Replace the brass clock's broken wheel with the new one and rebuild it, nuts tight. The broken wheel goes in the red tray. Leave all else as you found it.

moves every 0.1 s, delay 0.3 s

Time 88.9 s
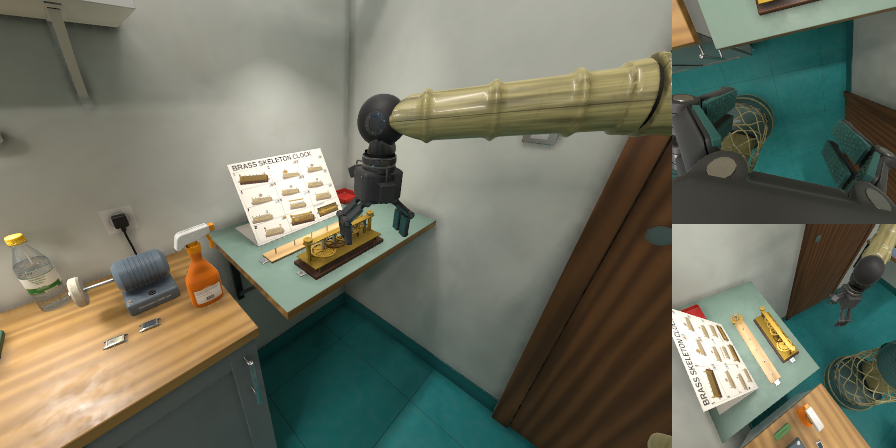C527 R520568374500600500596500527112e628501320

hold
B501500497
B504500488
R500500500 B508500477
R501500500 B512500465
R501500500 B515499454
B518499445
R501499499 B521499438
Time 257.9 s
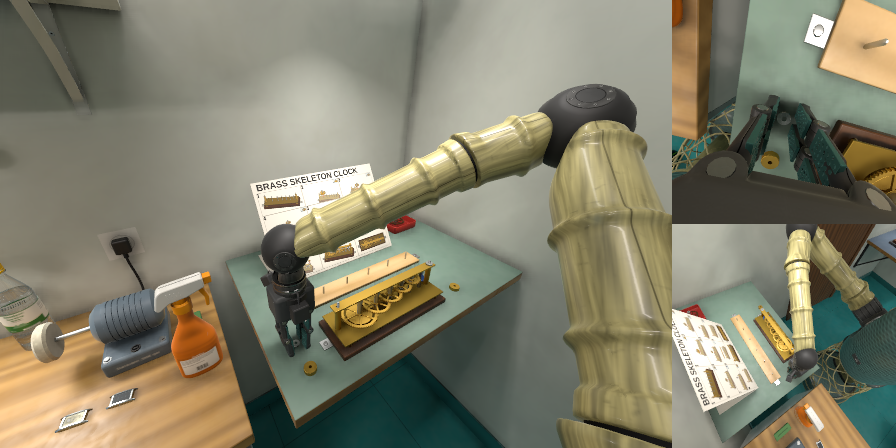C527 R478618348499600500584500554024e588511353

R499500500500500500496
R499500500500500500504
hold
hold
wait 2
R500493500
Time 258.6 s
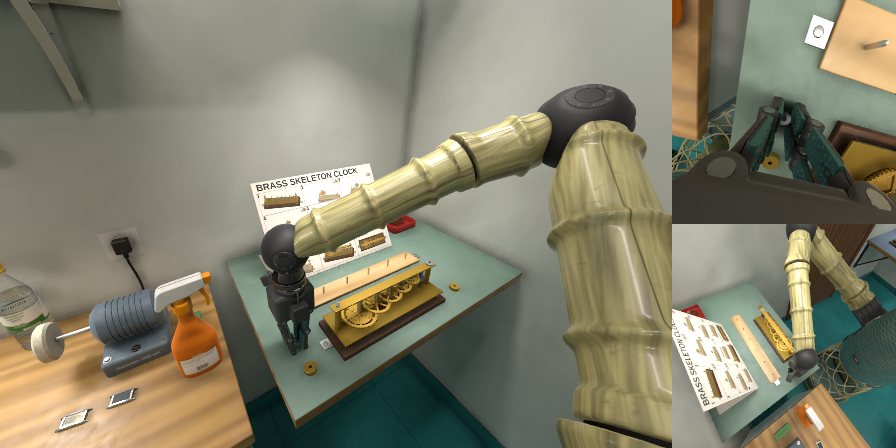C527 R478618348499600500584500554013e588511353

R500483500
R500469499e508490490
R500458499e511487486
R500456500e510487486
R501460500e509488487
R503467500e510491489
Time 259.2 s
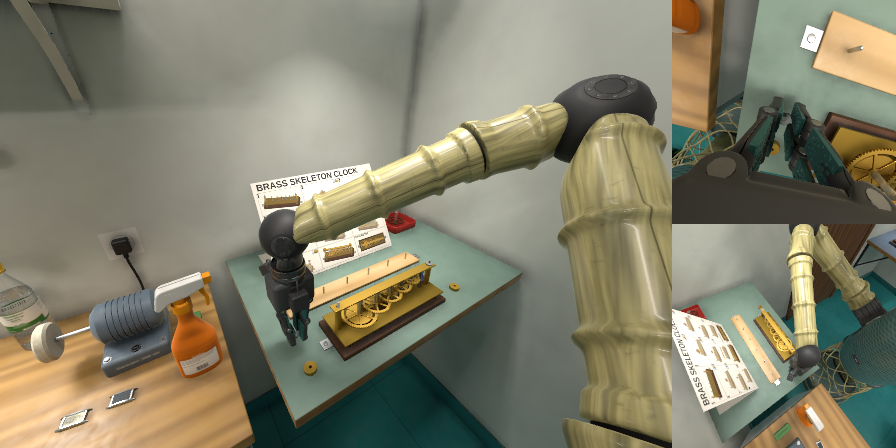C527 R478611348499600500584500554013e591508350

R507472501e512494490
R512479502e515497490
R515484503e518500491
R520490503e521504492
R524494504e525506491
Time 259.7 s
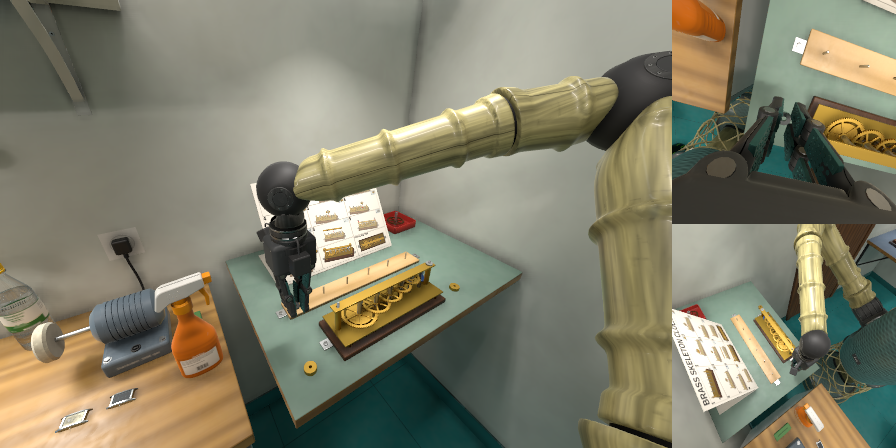C527 R480591349499600500584500554013e597503343

R531498505e531510489
R535500505e534513489
R529505504e527513492
R519510503e517510496
R508511502e507507500
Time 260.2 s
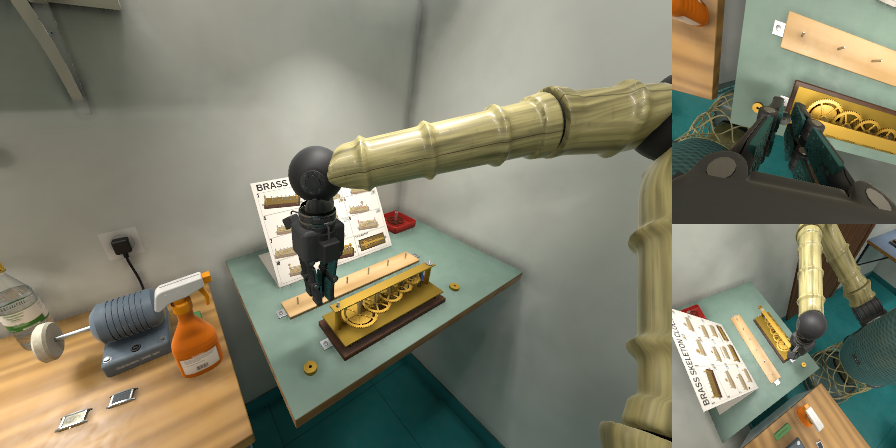C527 R492585351499600500584501554013e611505338

R502507500
hold
hold
R499500500
hold
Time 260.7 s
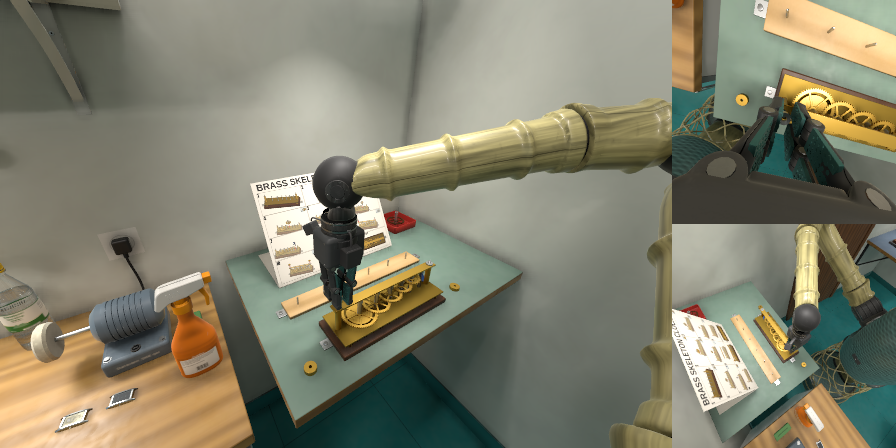C527 R501589352499600500584500554013e619510336

hold
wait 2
R500502500
R500503500
R499504500
R499504499
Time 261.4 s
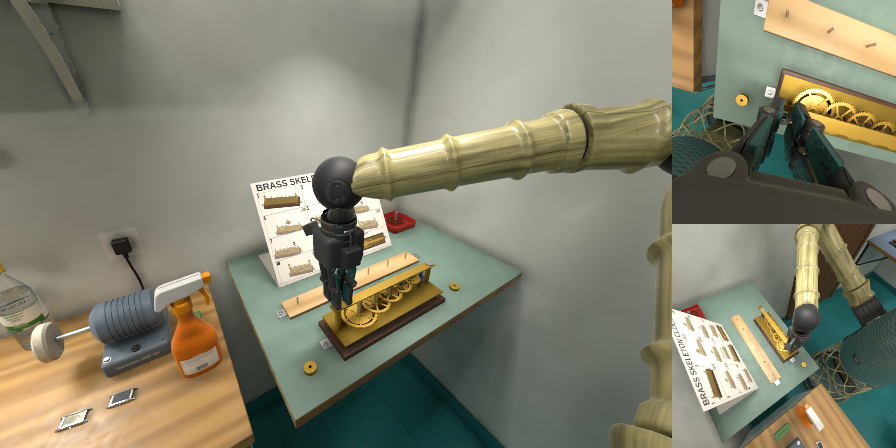C527 R501590352499600500584500554013e619510336

R500504499
R500504500
R500504500
R499504500
R499504500
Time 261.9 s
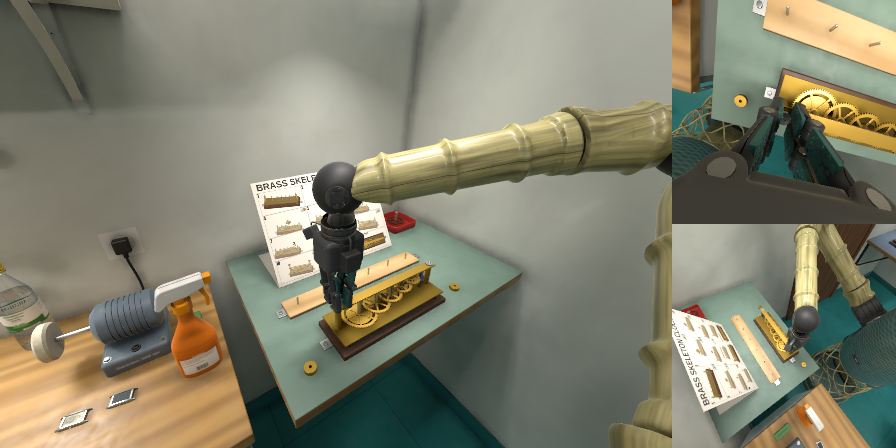C527 R501591352500600500584500554013e619511337

R500503500
R500501500
hold
hold
R499500500500500500511
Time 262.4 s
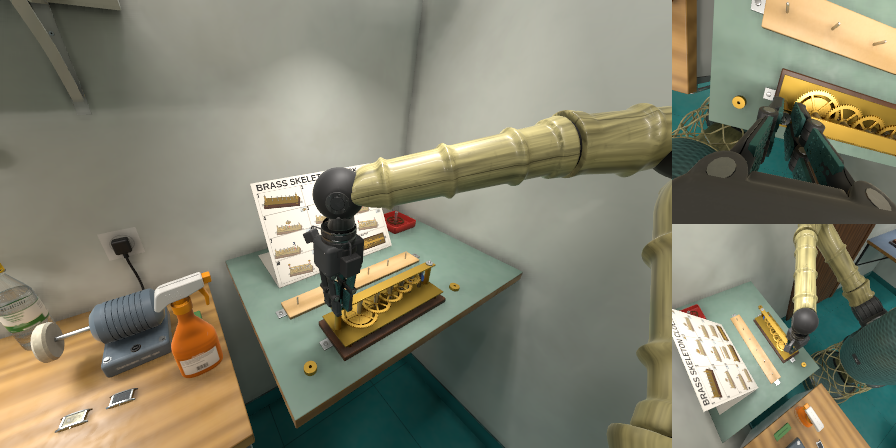C527 R501594352499600500584500554013e619511337

hold
hold
hold
R500496499
R499489499
R497484497500500500516e500496497
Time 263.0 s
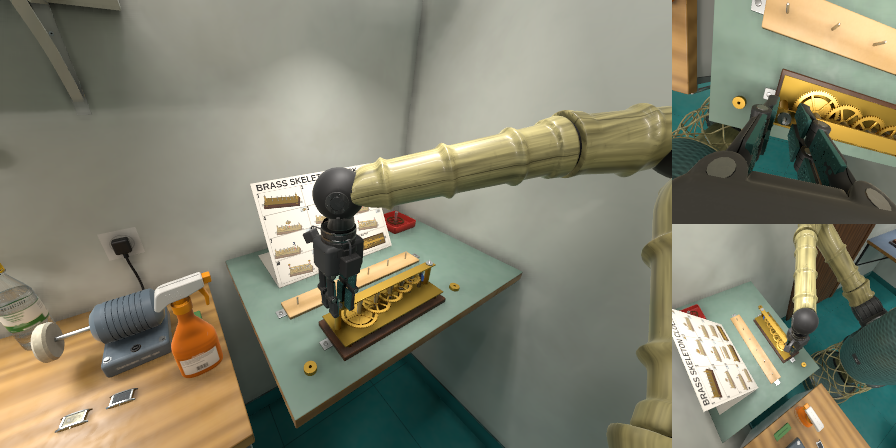C527 R501594352499600500584500554024e618511337

R495482493e497494497
R492485488e494491497
R488490483e490489498
R484495478e485488500
R481499473e481486501
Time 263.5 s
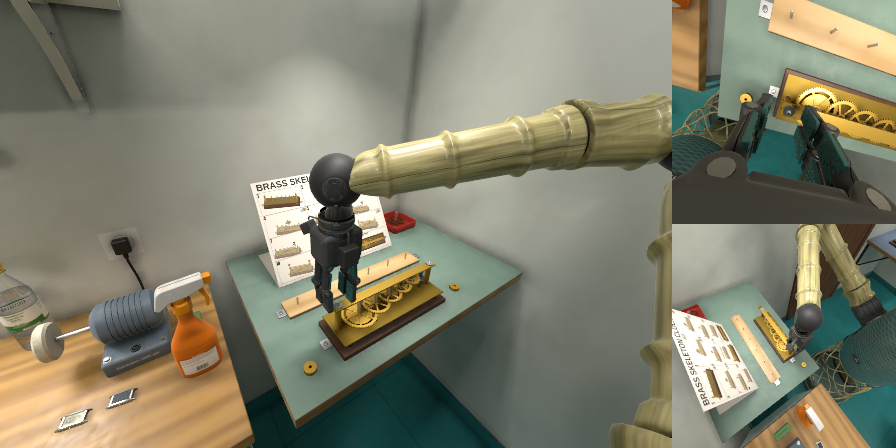C527 R500587350499600500584500554040e618509336

R480502473e479487502
R483506477500500500500e482491504
R488511484
R493516490
R496525494
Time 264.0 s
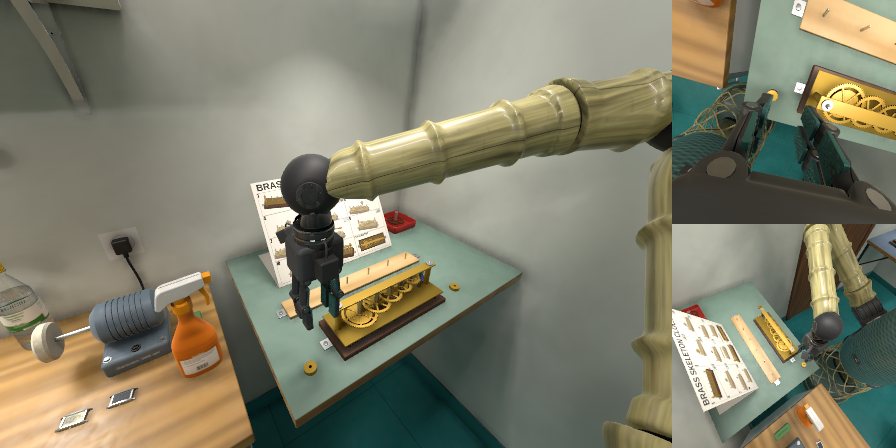C527 R491586338500600501584500554040e610502336

R498536497e490509513
R500539500e491512515
R500536500e491511514
R500526500e493508510
R500515499e496505506
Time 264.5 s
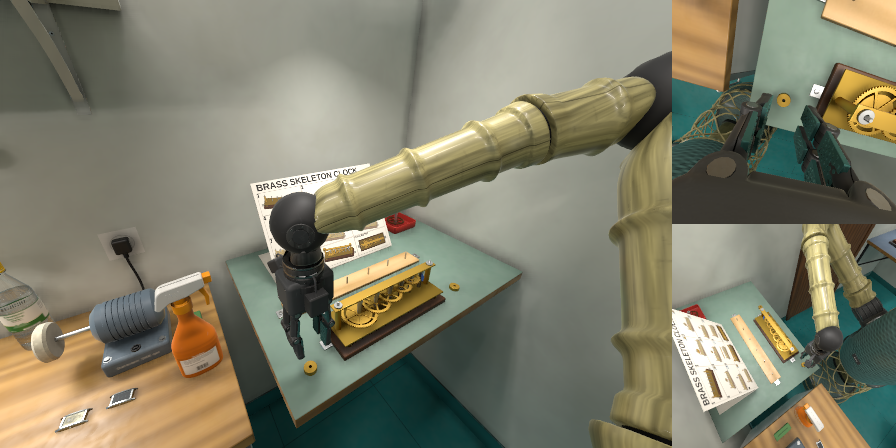C527 R488600333500600500584500554040e602502340

R500506500
R500502500
hold
hold
hold
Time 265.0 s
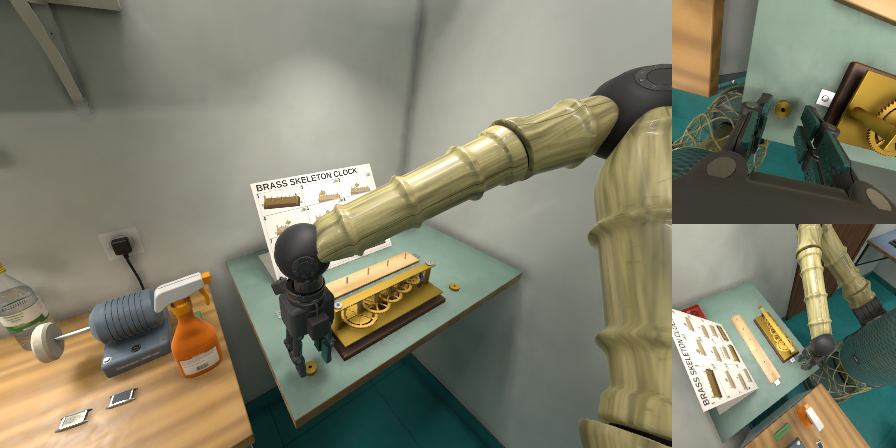C527 R488610334500600500584500554040e599506345

hold
R499504500500500500493
R498510500
R498514500
R499515500
R500512500e496506505
R500507500
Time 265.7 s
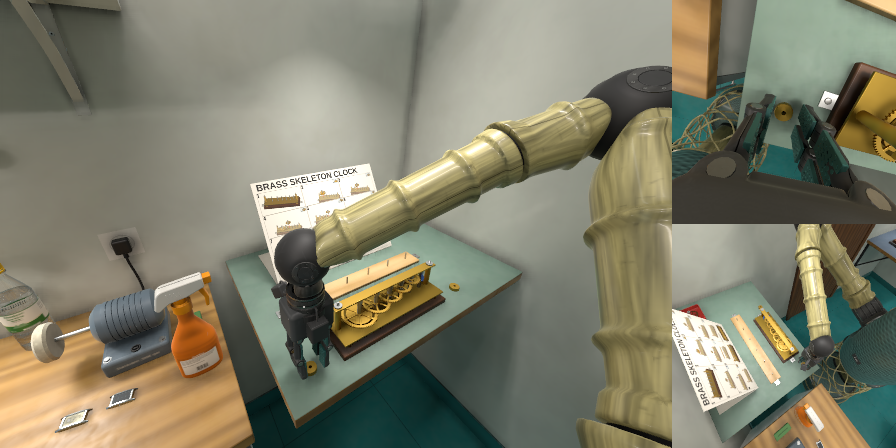C527 R488613334500600500584500554033e598506346

R500503500
hold
hold
R500500500500500500482
hold
